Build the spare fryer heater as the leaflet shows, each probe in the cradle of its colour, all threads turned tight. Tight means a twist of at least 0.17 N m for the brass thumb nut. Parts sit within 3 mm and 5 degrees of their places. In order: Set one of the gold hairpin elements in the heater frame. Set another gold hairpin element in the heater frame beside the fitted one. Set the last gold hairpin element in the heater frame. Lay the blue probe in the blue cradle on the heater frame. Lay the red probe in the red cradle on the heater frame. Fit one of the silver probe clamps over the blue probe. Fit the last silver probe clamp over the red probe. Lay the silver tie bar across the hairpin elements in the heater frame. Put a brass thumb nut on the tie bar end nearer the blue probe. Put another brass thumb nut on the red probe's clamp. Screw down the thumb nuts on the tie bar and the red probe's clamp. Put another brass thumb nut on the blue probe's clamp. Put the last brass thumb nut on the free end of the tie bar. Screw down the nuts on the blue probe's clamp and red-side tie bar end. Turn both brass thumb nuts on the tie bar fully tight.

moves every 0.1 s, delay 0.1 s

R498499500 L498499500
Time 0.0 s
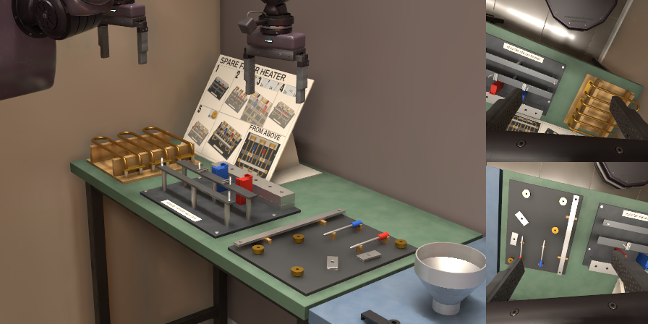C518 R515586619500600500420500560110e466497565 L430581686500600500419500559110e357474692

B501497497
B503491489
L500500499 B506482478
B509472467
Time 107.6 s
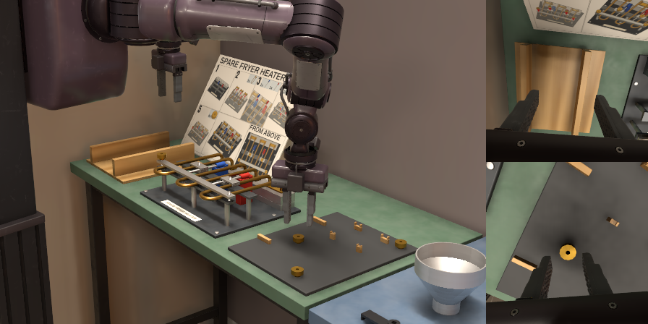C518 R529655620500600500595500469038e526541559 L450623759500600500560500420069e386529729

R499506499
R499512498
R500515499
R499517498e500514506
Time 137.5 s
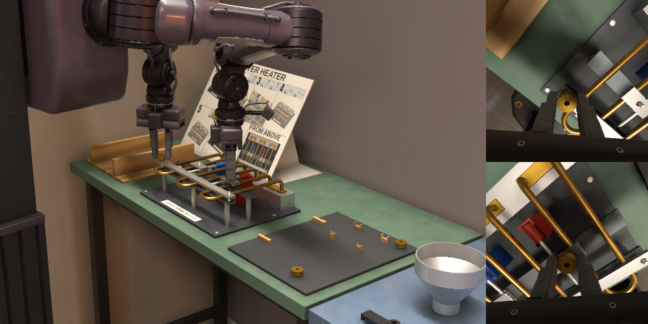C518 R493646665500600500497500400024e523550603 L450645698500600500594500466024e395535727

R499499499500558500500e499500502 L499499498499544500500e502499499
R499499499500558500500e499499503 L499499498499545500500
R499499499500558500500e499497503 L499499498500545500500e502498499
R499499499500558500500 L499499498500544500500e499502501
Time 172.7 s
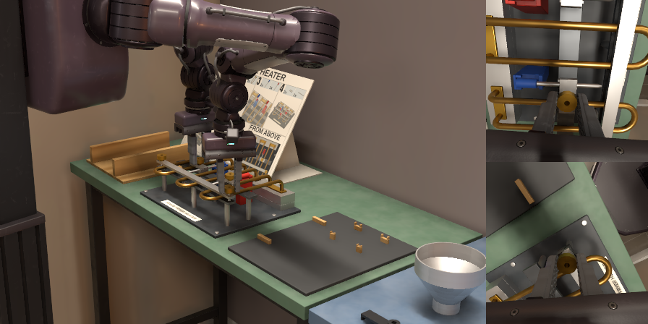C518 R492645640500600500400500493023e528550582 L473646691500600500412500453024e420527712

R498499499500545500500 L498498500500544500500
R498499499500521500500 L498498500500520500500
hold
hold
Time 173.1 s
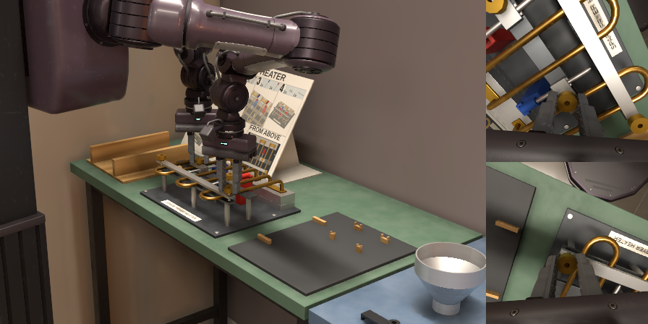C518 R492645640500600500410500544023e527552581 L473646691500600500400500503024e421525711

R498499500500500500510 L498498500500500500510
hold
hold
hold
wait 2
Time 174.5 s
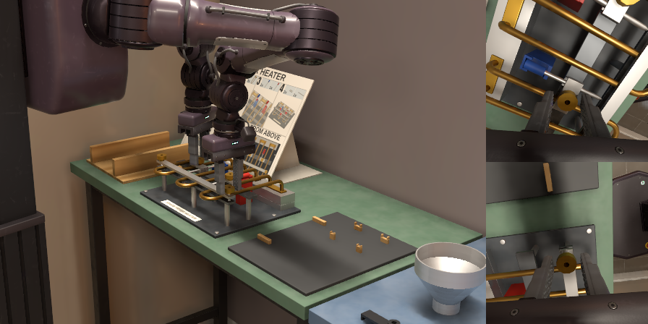C518 R492645640500600499424500435033e528548583 L473645691500600500457500410034e415537717

R499499500500442500500e501491504 L498500500500442500500
R499500500500442500500 L498499500500442500500e496511502
R498499500500442500500 L499499500500442500500
R498499500501442500500 L499499499501442500500
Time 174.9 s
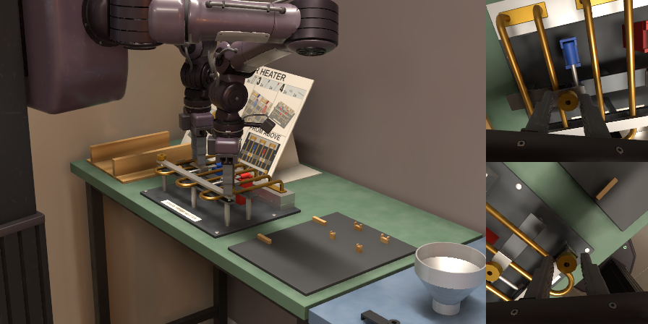C518 R492645640500600500515500401033e528544585 L473645691500600500554500416034e412545719

R499499500501442500500e500491503 L498500499501442500500
R499499499500442500500 L499499500500442500500
R499499500500442499500 L499499500500443500500e498507500
R499500500500442500500 L498500500500442500500e502499499
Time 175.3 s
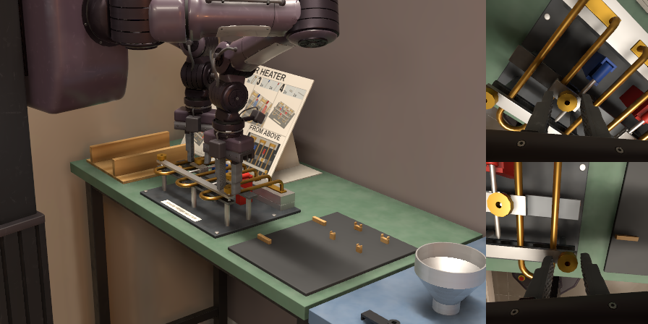C518 R492645640500600500581500441033e528541586 L473645691500600500598500478034e411550719

R499499500500442500500 L499499499500442500500e502499499
R499499500500442500500 L499499499500443500500e502499499
R498499499500442500500 L499500500500443500500e501503499
R499499500500443500500e500498502 L499499500500442500500e502500499
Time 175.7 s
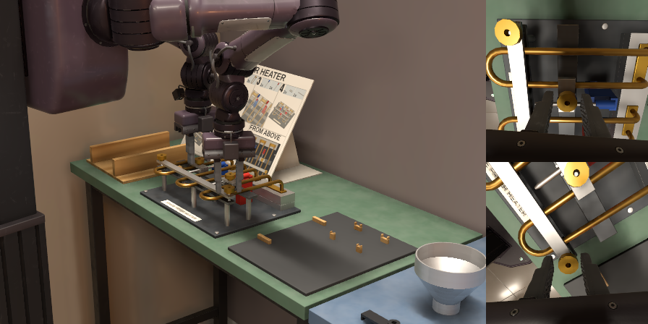C518 R492645640500600500596500526033e528537588 L473645691500600500578500562034e411550719

R499499500500442500500 L498499500500442500500e502500499
R499499499500442500500e500499501 L499499500500442500500e502500499
R499499499500442500500e500502500 L498500499500442500500e501502499
R499500499500442500500 L499499499500442500500e501502499
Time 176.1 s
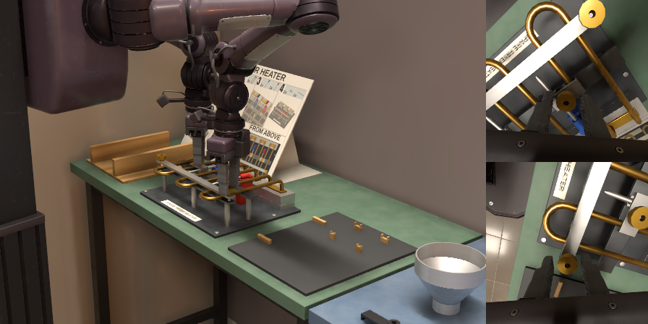C518 R492645640499600500540500592033e528535589 L473645691500600500500500600034e411550719

R499500500501446500500 L499499500500446500500
R498499500500467500500 L498500500500467500500
R498499500500489500500 L498500500500489500500
Le503497499
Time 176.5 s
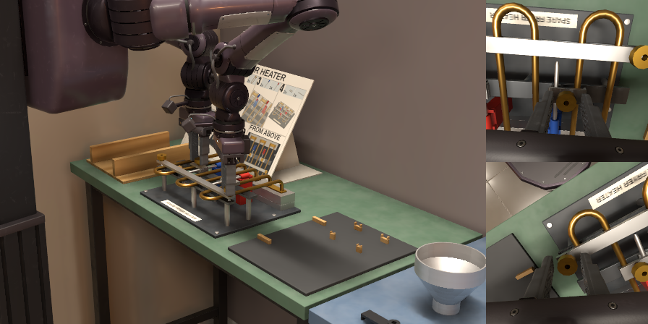C518 R492645640499600500478500597033e527534590 L473645691500600500441500581034e410552719

hold
hold
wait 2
R499500499
R500500499
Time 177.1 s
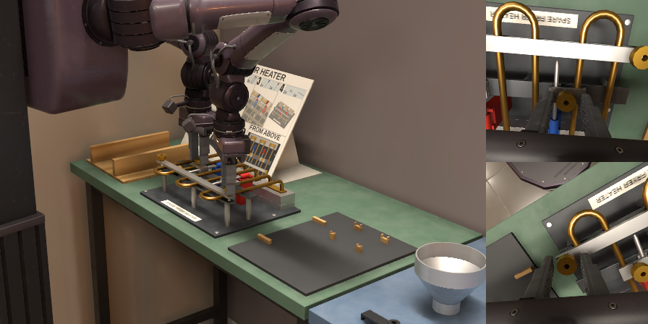C518 R492645640499600500478500598033e527534590 L473645691500600500441500581034e410551719

hold
hold
hold
R499499500500500499467 L499499500500500500466
hold
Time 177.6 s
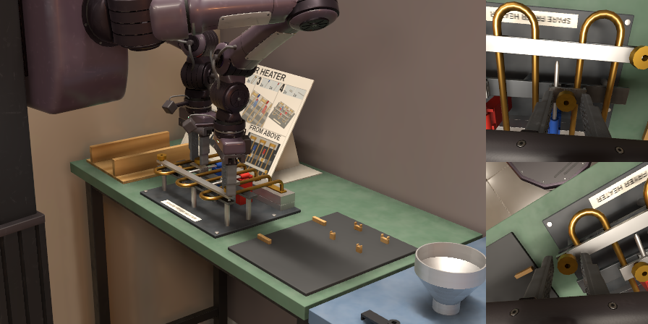C518 R492645640499600500478500598033e527534589 L473645691500600500441500581034e410551719

R498500500500500500500
hold
hold
hold
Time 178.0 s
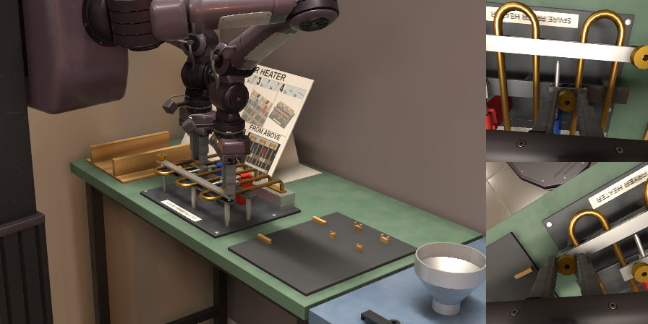C518 R492645640500600500478500598024e527534590 L473645691500600500441500581023e411551719

R499499499500513500500 L498499500500513500500
R499499499500537500500 L498499500500537500500
R499499499500553500500 L498499500500553500500
R499499499500558500500 L498499500500557500500e507483498
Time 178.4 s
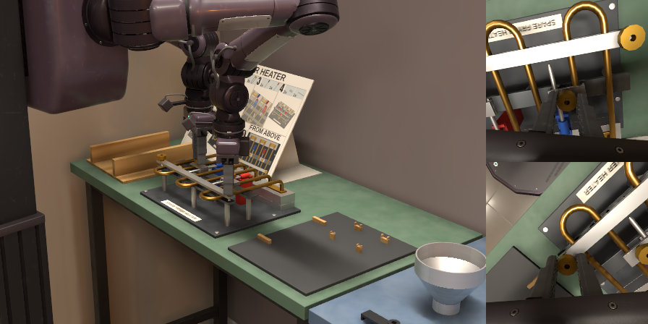C518 R492645640500600500515500599024e528536589 L473645691500600500475500597023e411550719

R499499499500558500500 L498499500500558500500
R499499499500558500500e500506498 L498499500500559500500
R499499499500558500500 L498499500500559500500
R499499498500558500500 L498499501500559500500
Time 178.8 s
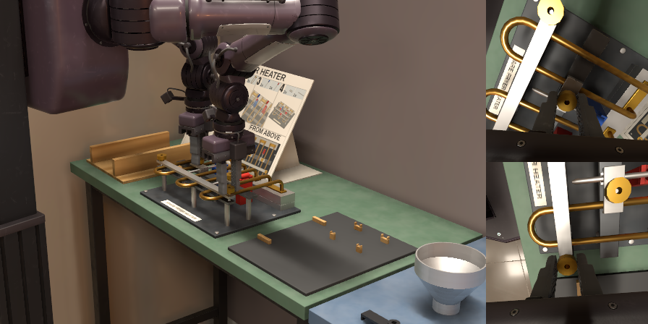C518 R492645640500600501587500550024e528540586 L473645691500600500559500580023e413543718

R498499498500558501500 L498499501500558500500e508482494
R498499498500558501500 L498499501500558500500
R498499498499558501500 L498499501500558500500
R498499498499558501500e500506500 L498499501500558500500e510484492
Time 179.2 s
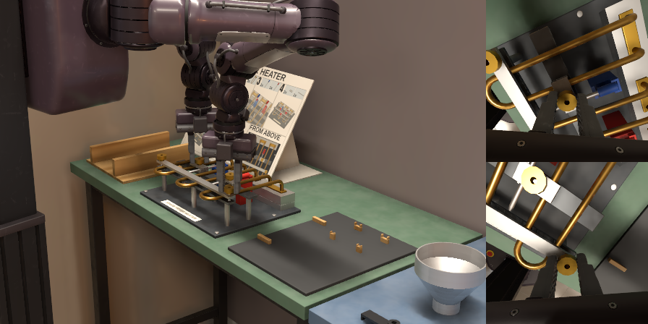C518 R492645640500600501593500463024e528544584 L473645691500600500600500504023e416535716

R497499498499558500500 L498499501500558500500
R497499498499558500500 L498499501500558499500e510483489
R497498498500558501500 L498499501500558499500e507489492
R497498499500558501500 L499499501500559499500e503495496
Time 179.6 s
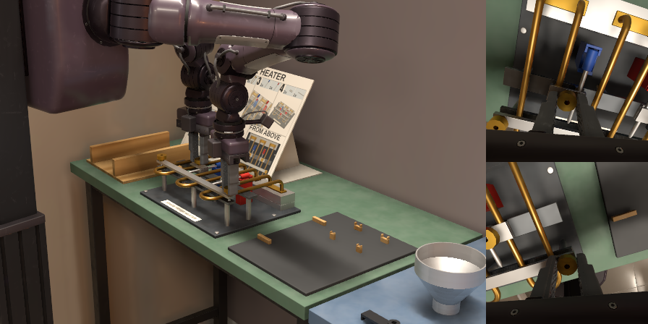C518 R492645640501600501519500402024e528548582 L473645691500600500557500418023e420527712

R497498499500558501500 L499499501500559499500e502499498
R497498499500558500500 L499499500500558499500e500500500
R497498499499558500500e500500503 L499499500500558499500e500502500
R497498500500558501500e500496504 L499499500500558500500e500503501
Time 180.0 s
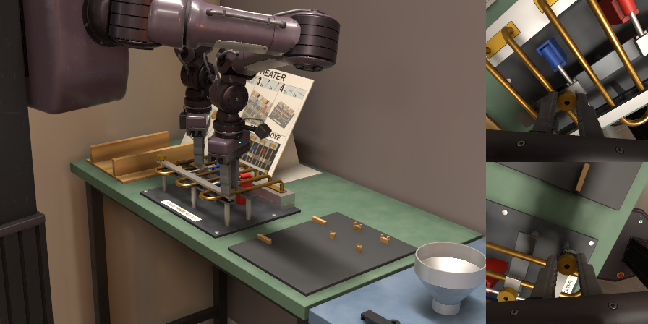C518 R492645640501600500443500418024e528551581 L473645691500600500481500402023e420526712

R497498500500557501500 L499499500500558500500e500504501
R497498500500557501500 L499499500500558500500e501499499
R497498500500558500500e500497502 L498498500500558500500e500498499
R498498500500558500500 L498498500499558500500e500503501
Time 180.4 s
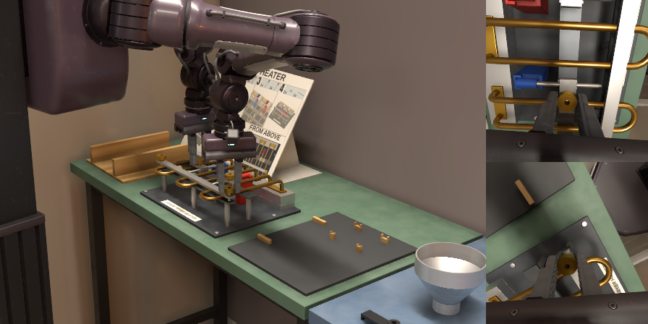C518 R492645640500600500400500492024e528551581 L473645691500600500411500453023e420526712

R498498500500545500500 L498498500499545500500
R498498500500521500500 L498498500500521500500
R498498500500505500500
hold
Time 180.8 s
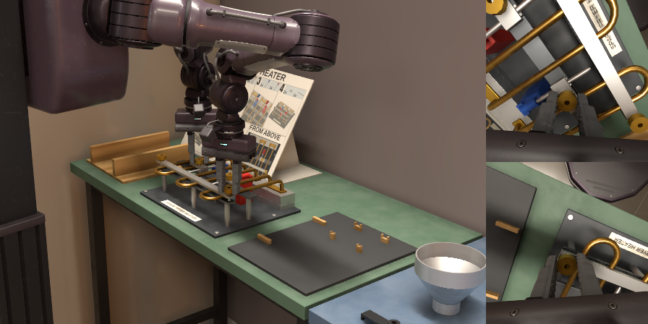C518 R492645640500600499410500543024e528551581 L473646691500600500400500504023e421526711

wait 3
R498497500 L497497500
hold
hold
R498497500500500500510 L497497500500500500510
R498497500500500500509
hold
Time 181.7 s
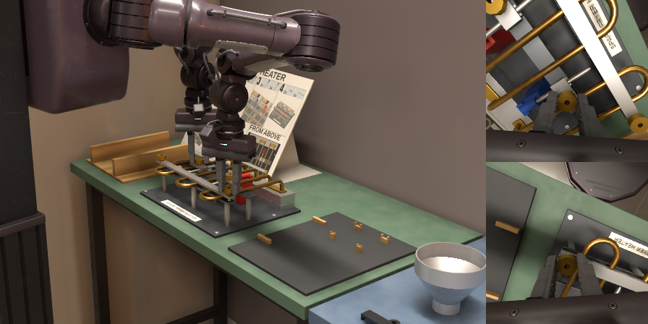C518 R492645640500600499410500543024e528551582 L473646691500600500400500504023e420525712

hold
L498498500
hold
R499500500500487500500 L499500500500486500500
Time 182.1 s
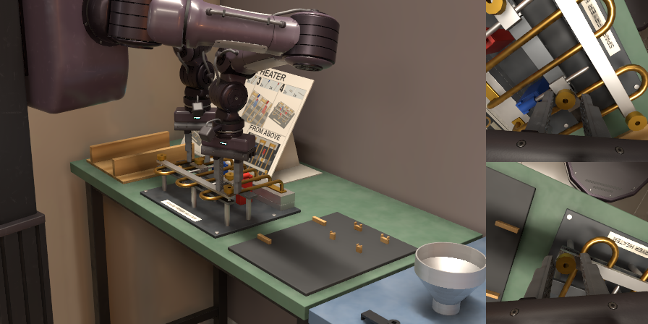C518 R492645640500600500410500543033e528551582 L473645691500600500400500504033e420525712

R500500500500463500500e501494503 L500500500500463500500
R499499500500447500500 L499500500500447500500
R498499500500443500500 L498499500500443500500
R498499499500442500500e500493505 L498499499500443500500
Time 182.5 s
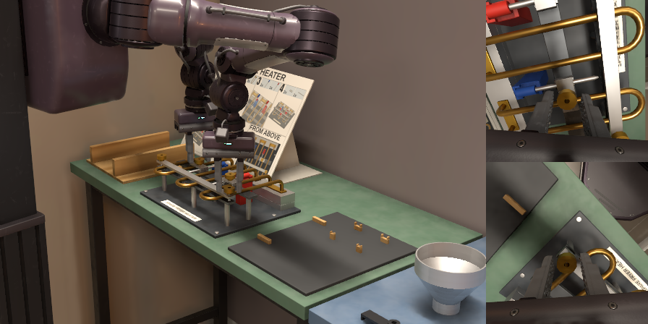C518 R492645640500600500400500496033e528549582 L473645691500600500410500456033e418530714

R499499500500442500500 L499500499501442500500
R499499500500442499500e501492505 L499500500501442500500
R499499500500442500500 L499499500500442500500
R499499500500442500500e501489505 L499499500500442500500
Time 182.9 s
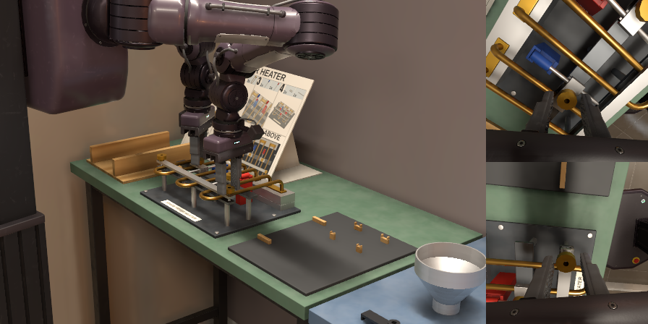C518 R492645640500600500441500419033e528546584 L473645691500600500478500402033e415538718

R499499500501442500500 L498500499500442500500
R499499500501442500500 L498500500501442500500
R499499500500442499500 L499499500501442500500
R499499499500442499500e499490507 L499499499500443500500
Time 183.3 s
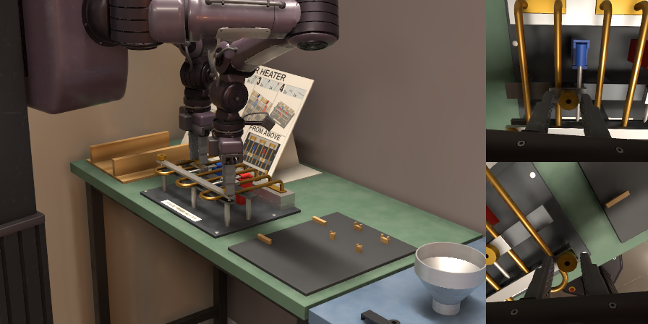C518 R492645640500600500526500404033e528542585 L473645691500600500563500422033e412546719

R499499499500442500500 L499500500500443500500e498507500
R499499500500442500500 L499500500500442500500e501502499
R499500500500442500500 L499499499500442500500e502498499
R499500499500442500500 L498499499500442500500e502501499
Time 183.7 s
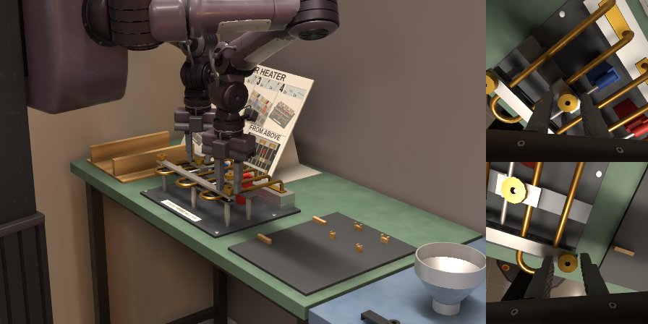C518 R492645640500600500596500471033e528536588 L473645691500600500599500511033e411549720

R498499500500442500500e500500500 L499499500500442500500e502500499
R498498500500442500500 L499499500500442500500e501502499
R499499499500443500500e500501500 L499499500500442500500e502499499
R499499500501443500500 L498500500500442500500
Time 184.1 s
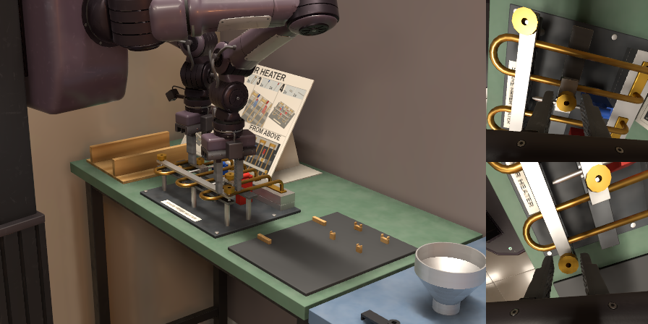C518 R492645640500600500588500547033e528535589 L473645691500600500562500578033e411550720

R499500499500442500500 L499499499500442500500e502500499
R499499500500442499500 L498499499500442500500
R499499500500442500500 L499499500500442500500e499509499
R499499500500455500500 L498500500500455500500
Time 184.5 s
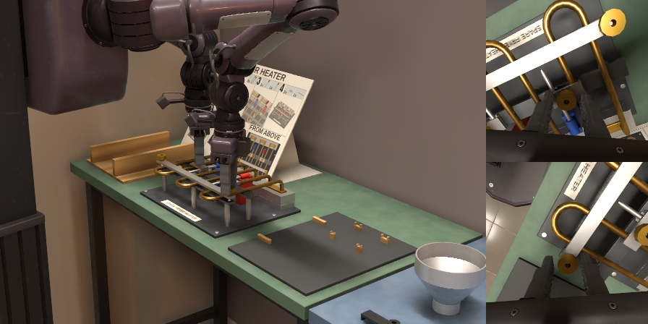C518 R492645640500600500519500598033e527533590 L473645691500600500478500598033e410550720

R499499500500479500500 L499499500500480500500
hold
L499499499500500500500
hold
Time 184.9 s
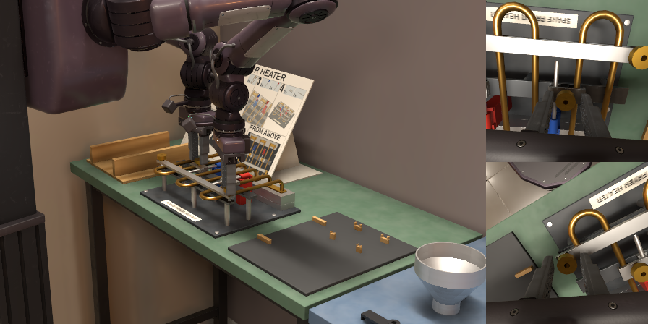C518 R492645640499600500477500597033e527531592 L473645691500600500441500581033e410553720

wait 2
R499500500 L499500500
hold
R499500500 L499501500
hold
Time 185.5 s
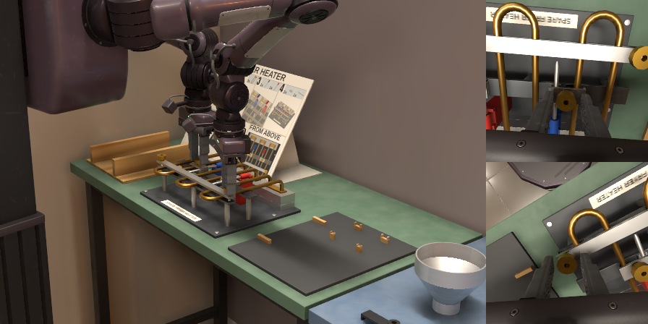C518 R492645640499600500478500598033e527531592 L473645691500600500441500581033e410553719

R499500499
L499499499
R499499500500500500467 L499499499500500500467
R499499500
L499499500
